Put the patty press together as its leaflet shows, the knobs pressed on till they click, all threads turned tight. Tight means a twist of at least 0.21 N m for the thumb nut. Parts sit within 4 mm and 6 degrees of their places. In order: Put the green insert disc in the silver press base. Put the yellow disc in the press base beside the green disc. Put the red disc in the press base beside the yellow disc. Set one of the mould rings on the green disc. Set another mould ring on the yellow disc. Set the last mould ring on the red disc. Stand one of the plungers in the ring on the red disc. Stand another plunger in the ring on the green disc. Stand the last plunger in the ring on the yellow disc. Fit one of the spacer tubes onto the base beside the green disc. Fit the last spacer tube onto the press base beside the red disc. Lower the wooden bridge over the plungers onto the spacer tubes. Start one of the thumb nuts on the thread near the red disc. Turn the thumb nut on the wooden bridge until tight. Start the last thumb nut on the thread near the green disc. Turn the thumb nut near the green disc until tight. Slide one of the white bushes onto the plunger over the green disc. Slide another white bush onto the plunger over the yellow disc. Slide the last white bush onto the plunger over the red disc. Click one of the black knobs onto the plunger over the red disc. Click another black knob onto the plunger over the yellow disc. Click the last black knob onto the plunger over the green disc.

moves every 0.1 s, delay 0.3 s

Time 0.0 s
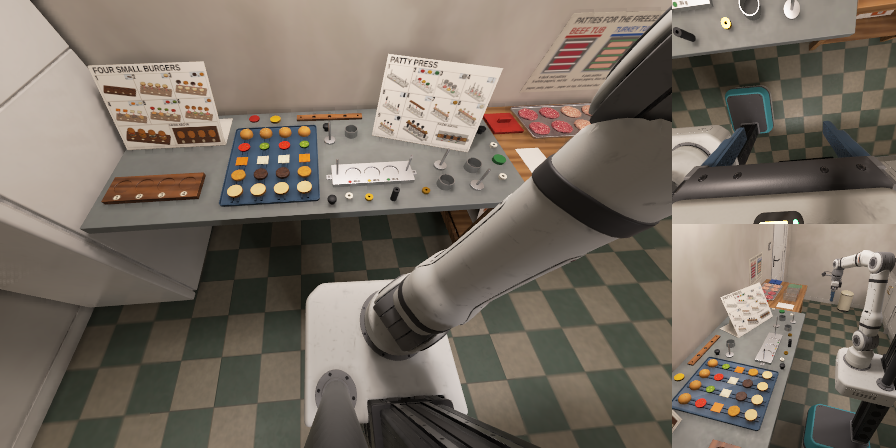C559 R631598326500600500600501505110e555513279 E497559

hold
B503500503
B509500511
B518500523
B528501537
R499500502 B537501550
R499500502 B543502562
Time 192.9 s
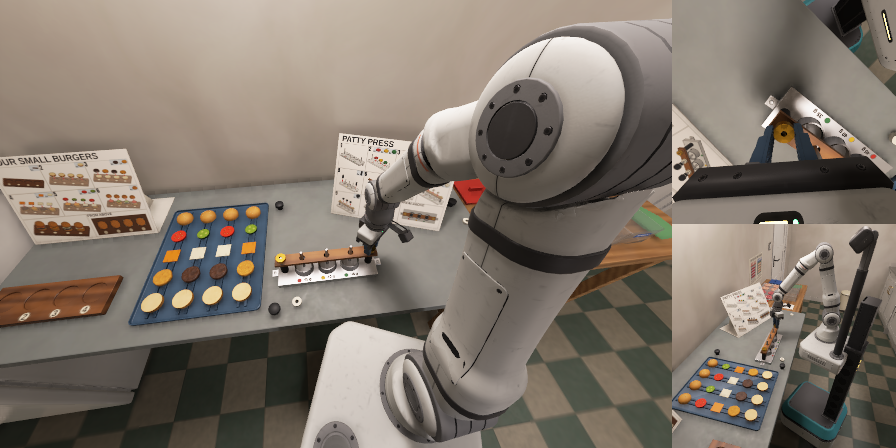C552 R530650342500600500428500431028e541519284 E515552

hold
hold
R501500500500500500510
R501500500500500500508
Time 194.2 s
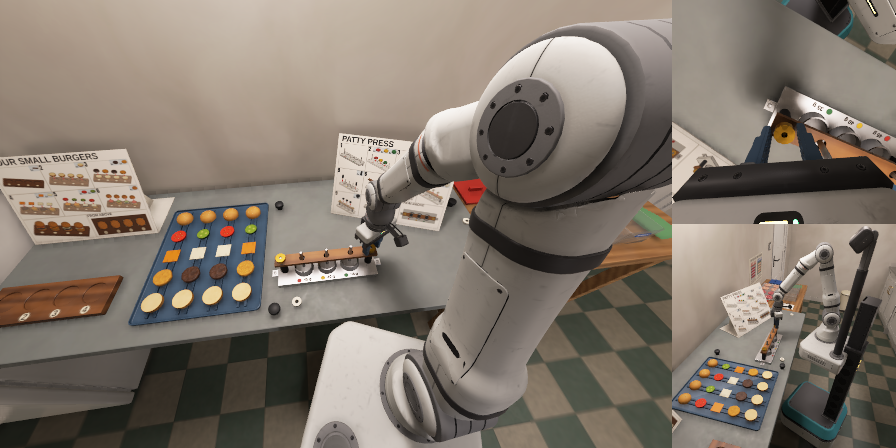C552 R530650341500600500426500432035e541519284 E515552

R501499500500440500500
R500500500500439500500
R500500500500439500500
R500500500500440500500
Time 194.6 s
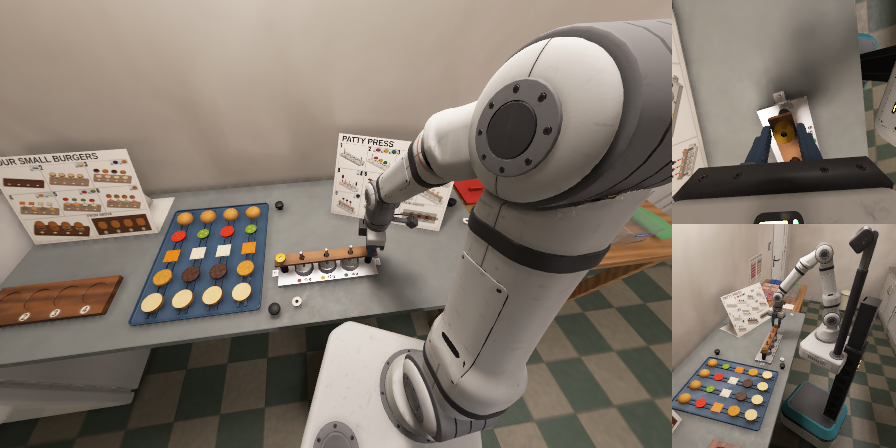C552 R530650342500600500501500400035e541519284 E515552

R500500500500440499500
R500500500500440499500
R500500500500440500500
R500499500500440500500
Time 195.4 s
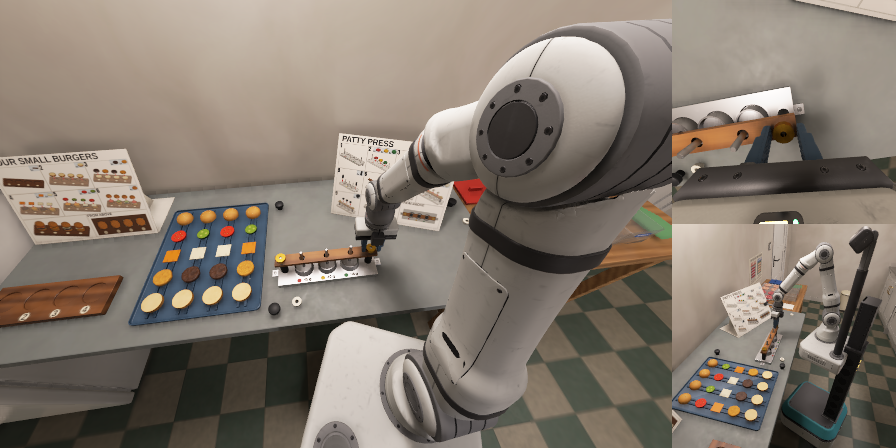C552 R530650342500600500599500513035e541519284 E515552

R500500499500440500500
R500500500500440500500
R500500500500440499500
R500500500501440499500
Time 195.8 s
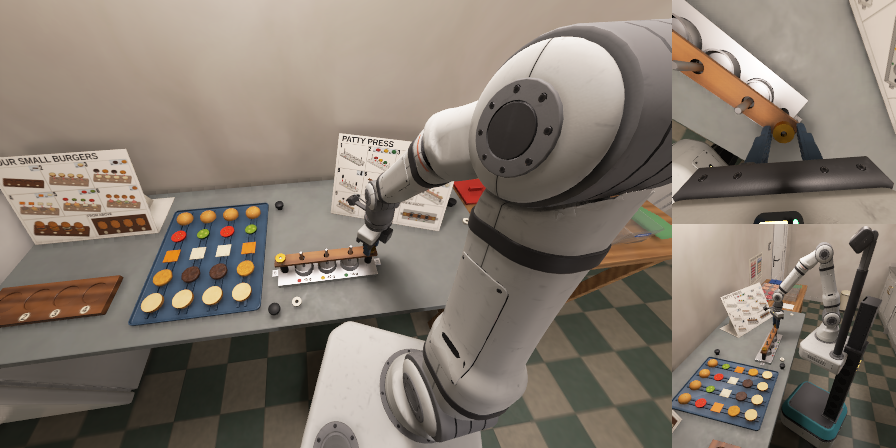C552 R530650342500600500556500583035e541519284 E515552

R500500500500439500500
R500499500500439500500
R500500501500440500500
R500500500500444500478
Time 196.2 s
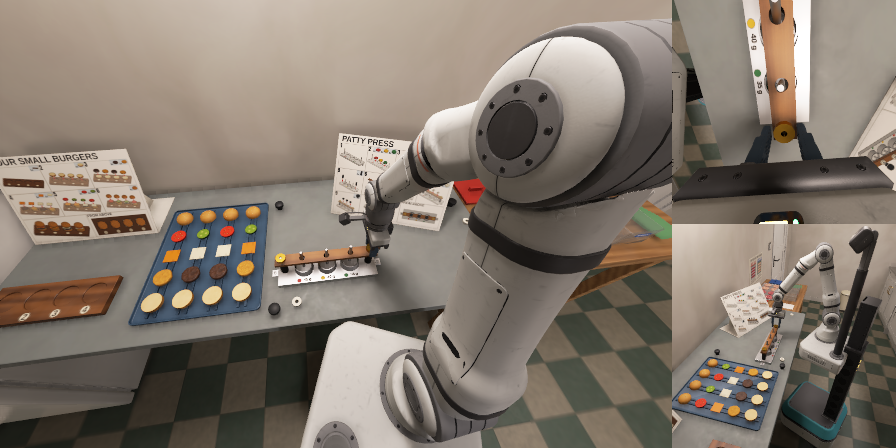C552 R530650341500600500475500597035e541519284 E515552

R500500500500463500500
hold
hold
R500500499500504500500
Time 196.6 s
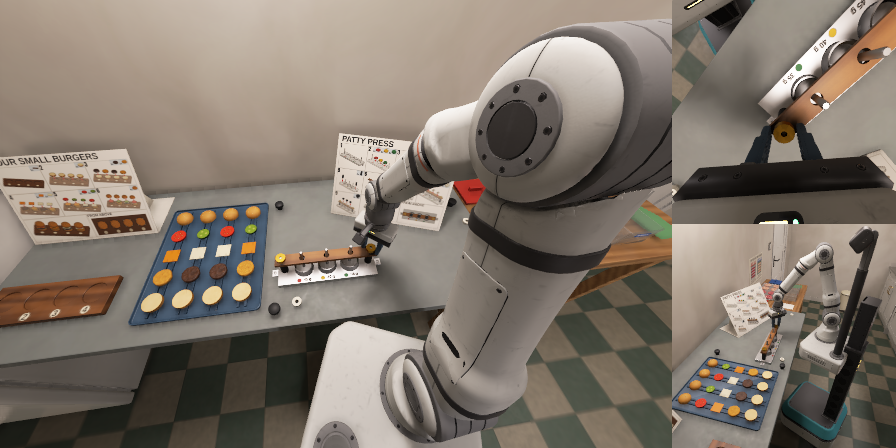C552 R530650342500600500412500547035e541519284 E515552

R500500499500523500500
R500500499500545500500
R500500499500558500500
R500500499500561500500
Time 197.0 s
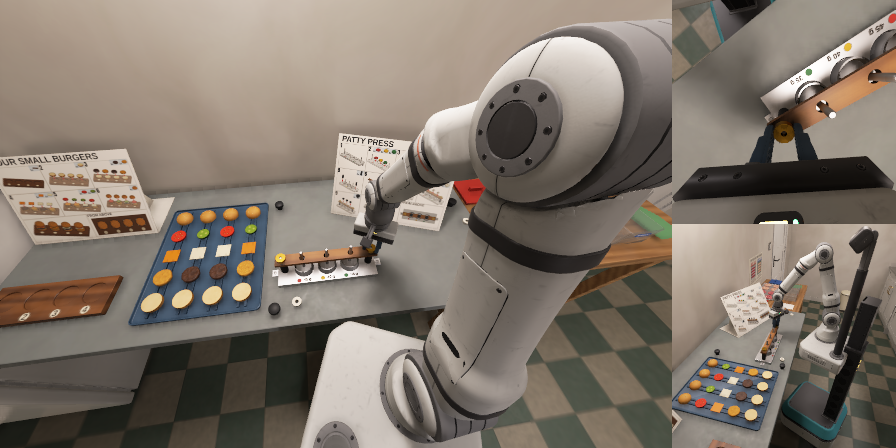C552 R530650342500600500407500536028e541519284 E515552

R500500499500561500500
R500500499500560501500
R500500500500560501500
R500500500500560500500
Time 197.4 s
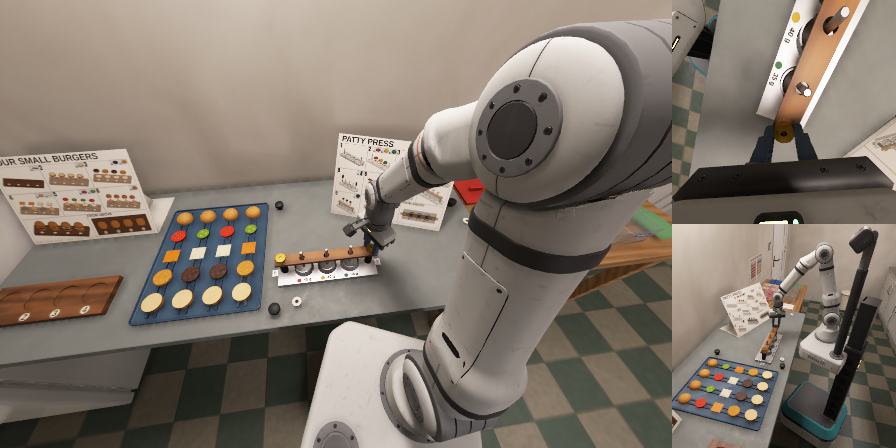C552 R530650342500600500453500588027e541519284 E515552

R500500500500560500500
R500500500500560500500
R500500500500561501500
R500500500500561501500
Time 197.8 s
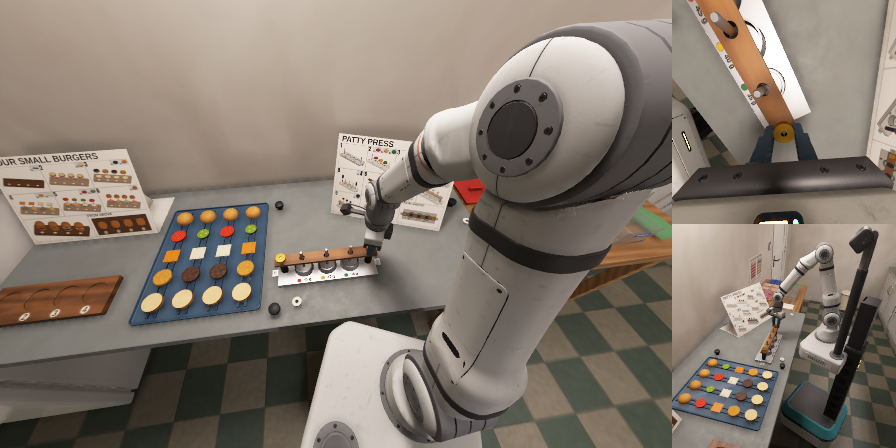C552 R530650342500600500535500594027e541519284 E515552

R500500500500560501500
R500500500500560501500
R501500500501560501500
R501500500501561501500
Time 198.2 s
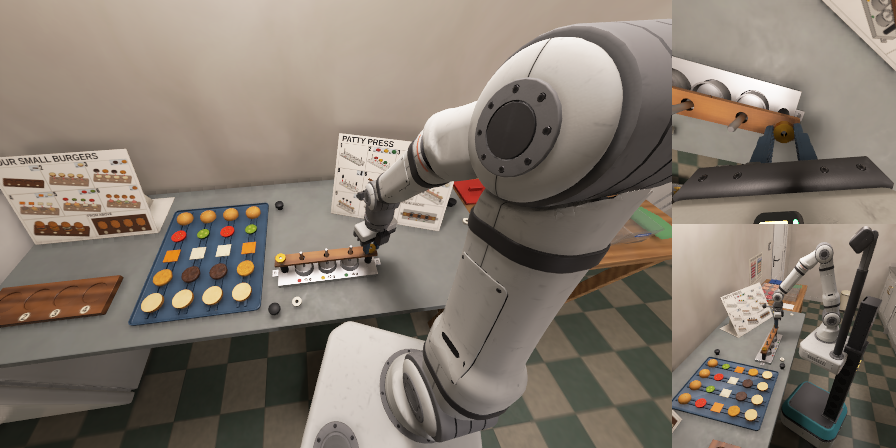C552 R530650342500600500593500536027e541519284 E515552

R501500500501561501500
R501500500500560501500
R501500500501560501500
R501500500501560501500
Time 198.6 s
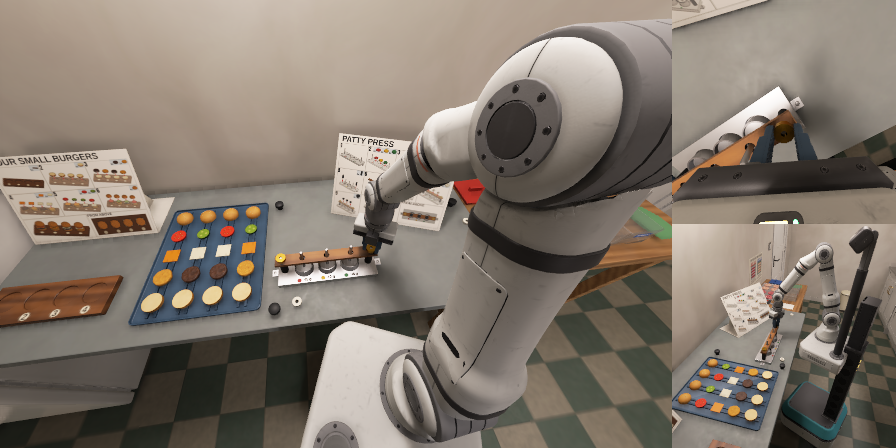C552 R530650341501600500589499454027e542519284 E515552

R501500500501561501500
R501500500501561500500
R501500500500560500500
R501500500500560500500
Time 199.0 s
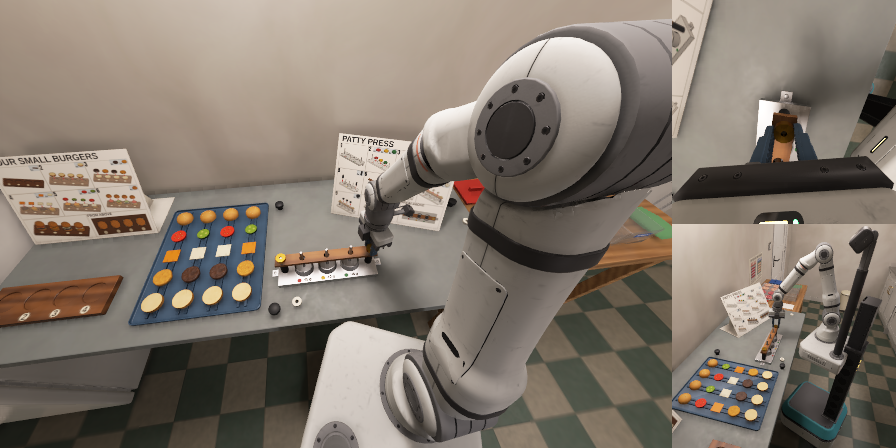C552 R530650341500600500525500403027e541519284 E515552

R501500500500560500500
R501500499500557500500
R501500499500537500500
R501500499500515500500
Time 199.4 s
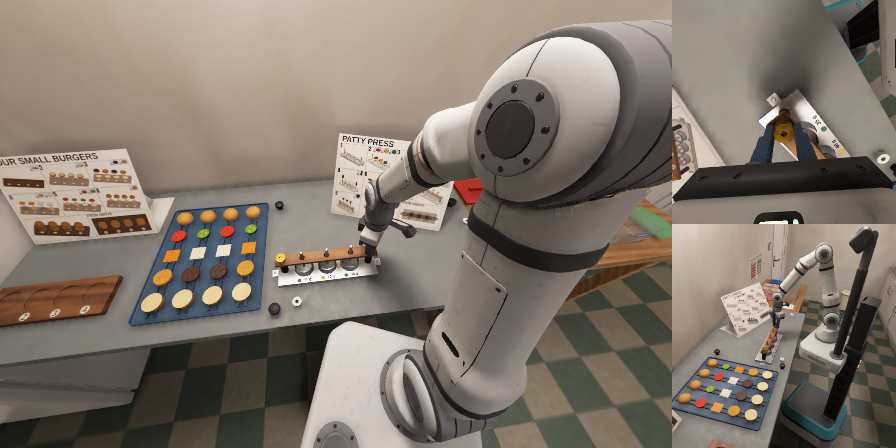C552 R530650342500600500444500417027e541519284 E515552

hold
hold
R501500499500500500510
R501500499500500500509
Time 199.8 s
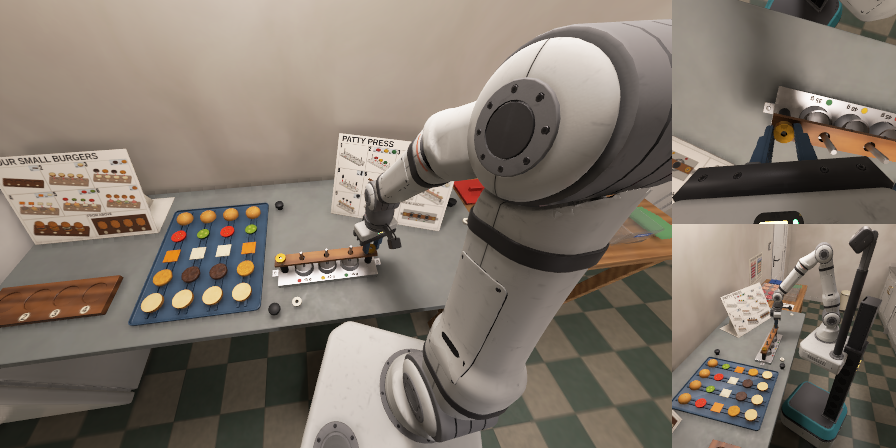C552 R530650342500600500409500458027e541519284 E515552

hold
hold
R500500500501496500500
R500500501500476500500
R500499500500454500500
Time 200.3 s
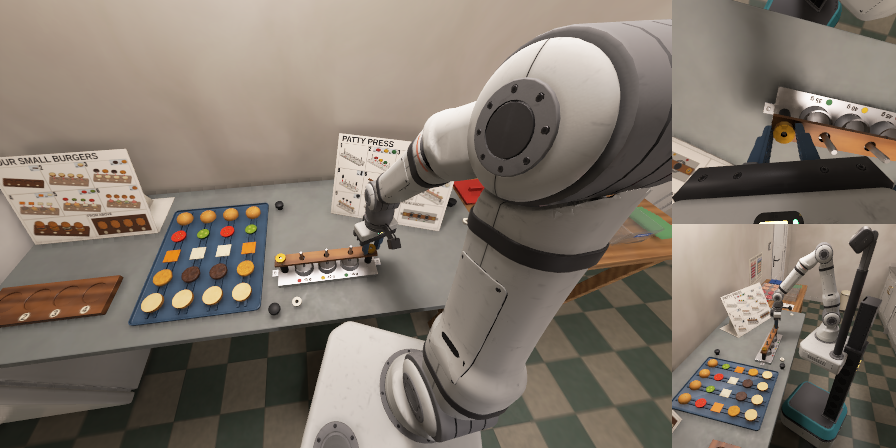C552 R530650341500600500409500458036e541519284 E515552

R500499500500442500500
R500500500500440500500
R500500500500440500500
R500500500500440500500
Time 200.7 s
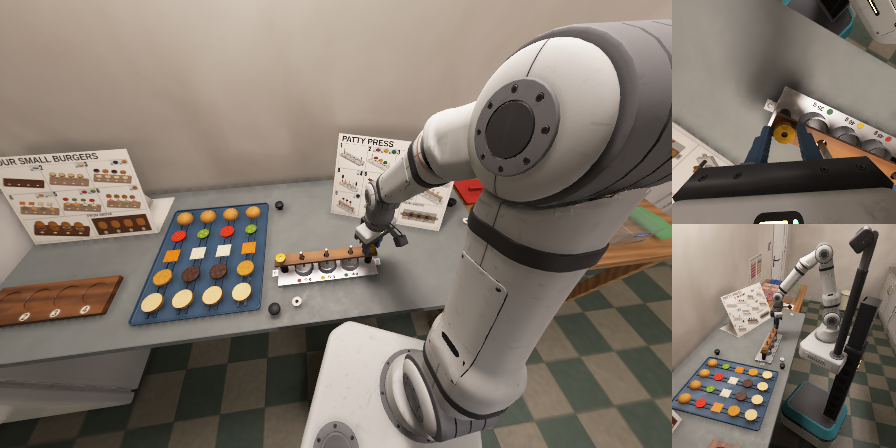C552 R530650342500600500426500432036e541519284 E515552

R500500500500440500500
R500500500500440499500
R500500500500440499500
R500500500500440500500
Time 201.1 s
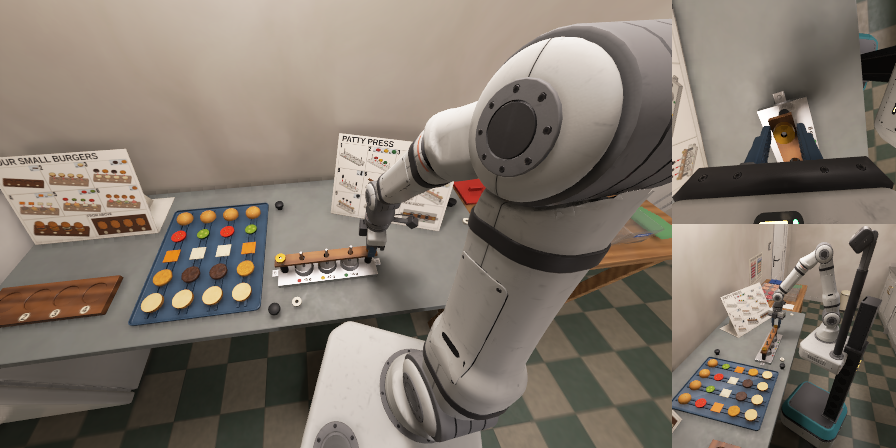C552 R530650341500600500502500400036e541519284 E515552

R500499500500440500500
R500500500500440500500
R500500500500439499500
R500500500500439499500
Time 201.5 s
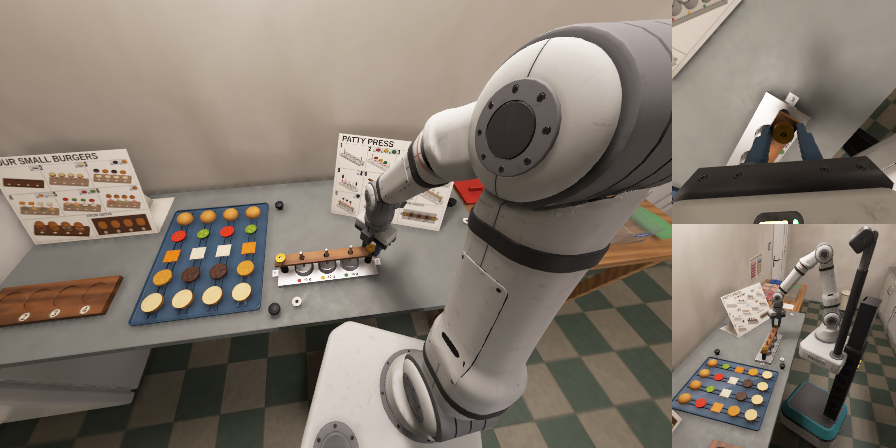C552 R530650342500600500582500443036e541519284 E515552

R500499500500440500500
R500500500500440500500
R500500500500440500500
R500500500500440499500
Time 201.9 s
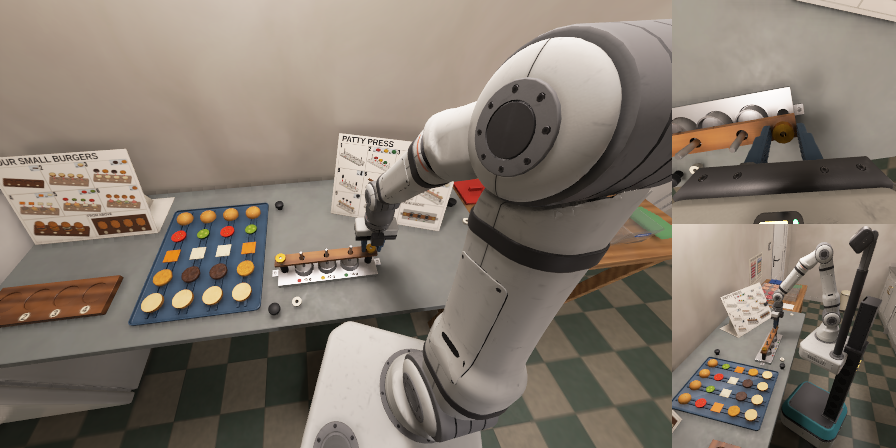C552 R530650342500600500599500514036e541519284 E515552

R500500500500440499500
R500500500500440500500
R500500500500440500500
R500499500500440500500
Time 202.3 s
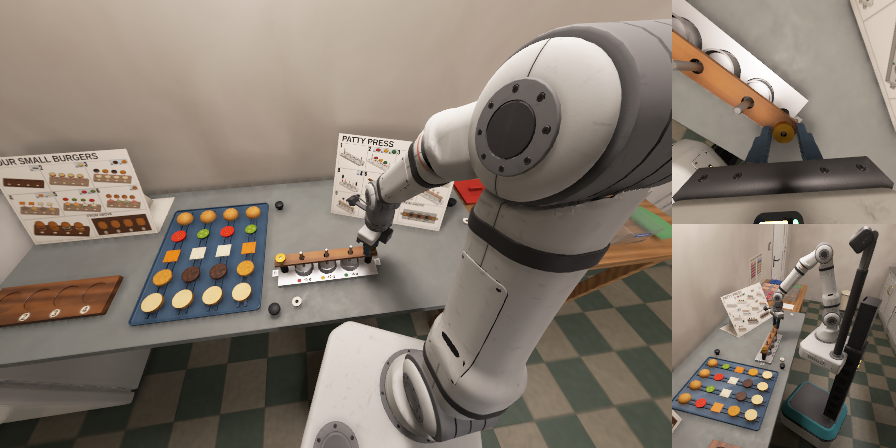C552 R530650342500600500556500583036e541519284 E515552

R500499499501439499500
R500500500501439500500
R500500500500440500500
R500500500500444499478
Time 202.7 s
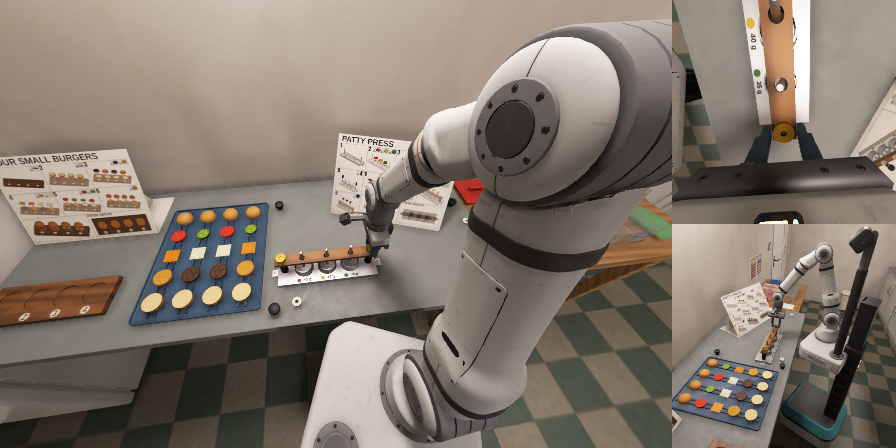C552 R530650342500600500475500597036e541519284 E515552

R500500500500463499500
R500500499500485500500
hold
hold
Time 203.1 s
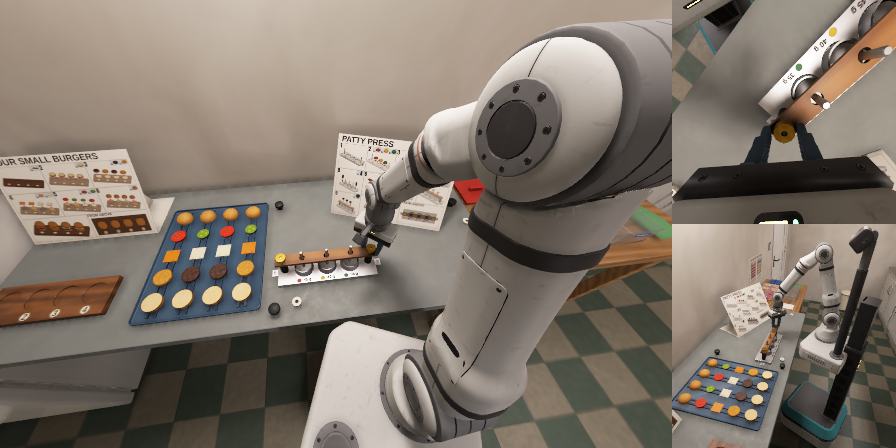C552 R530650342500600500412500547036e541519284 E515552

hold
R501500500500504500500
R501500500500522500500
R501500500500542501500
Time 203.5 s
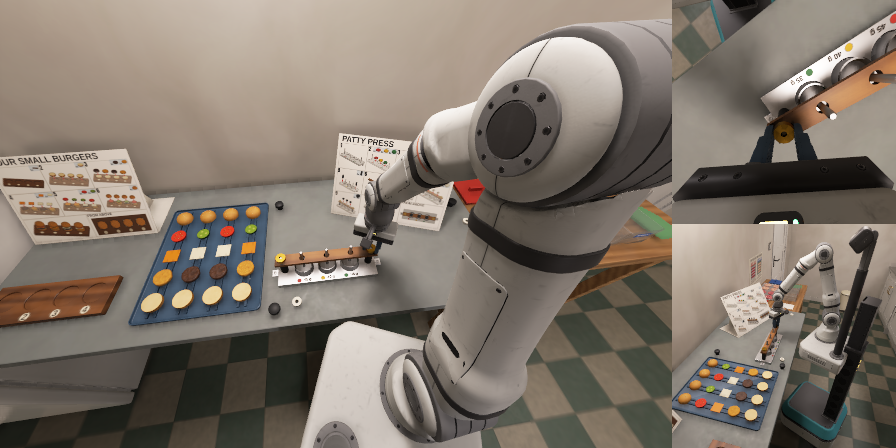C552 R530650342500600500406500534027e541519284 E515552

R501500500500554501500
R501500500500557501500
R501500500500557501500
R501500500500557501500
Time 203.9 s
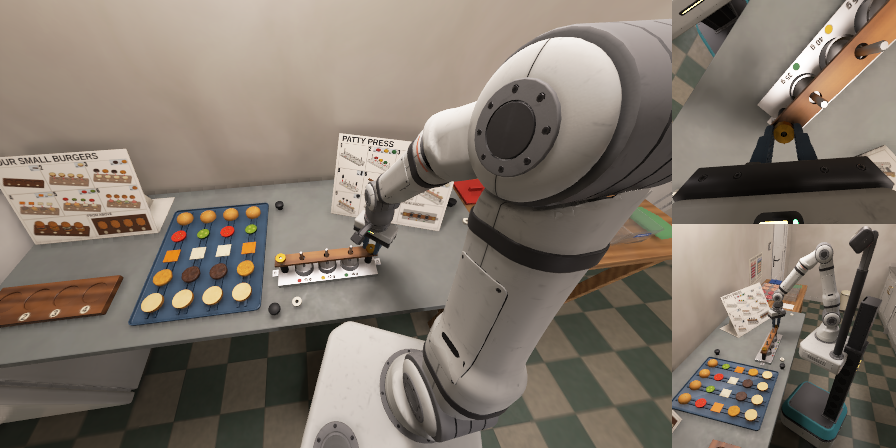C552 R530650342500600500432500573027e542519284 E515552

R501500500500557501500
R501500500500557501500
R501500500500557501500
R501500500500557501500
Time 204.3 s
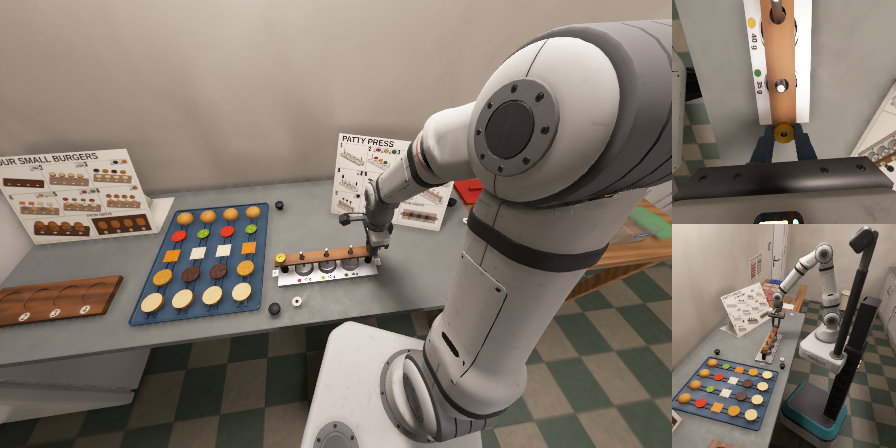C552 R530650342500600500494500600027e541519284 E515552

R501500500500557500500
R501500500500557500500
R501500500501557501500
R501500500501557501500
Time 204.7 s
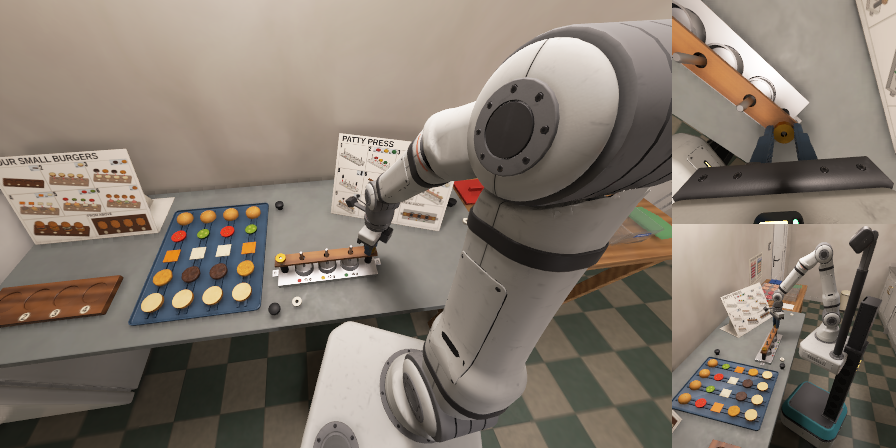C552 R530650342500600500566500575027e541519284 E515552

R501500500500557500500
R501500500500557500500
R501500500500557501500
R501500500500557501500
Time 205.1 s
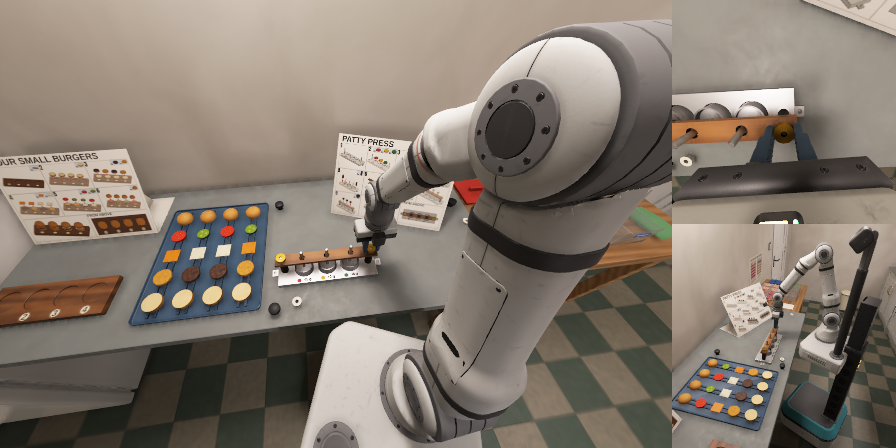C552 R530650342500600500600500506027e542519284 E515552

R501500500500556501500
R501500500500553501500
R501500500500535501500
hold
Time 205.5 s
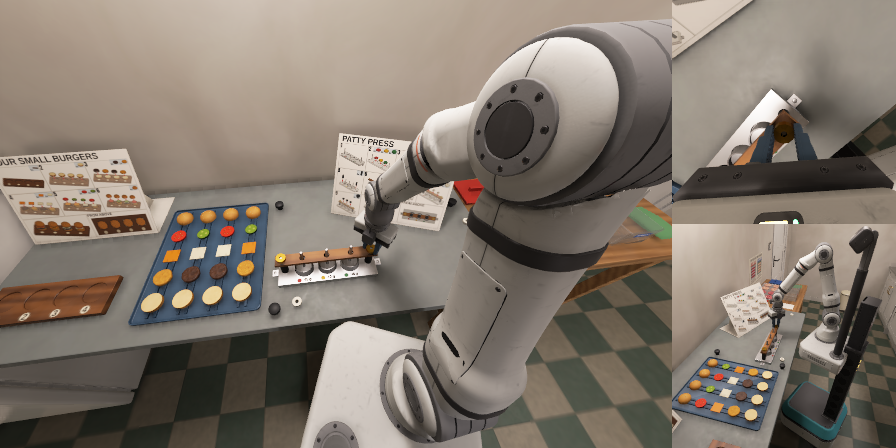C552 R530650342500600500574499433027e541519284 E515552

hold
R501500500501501500500
hold
hold
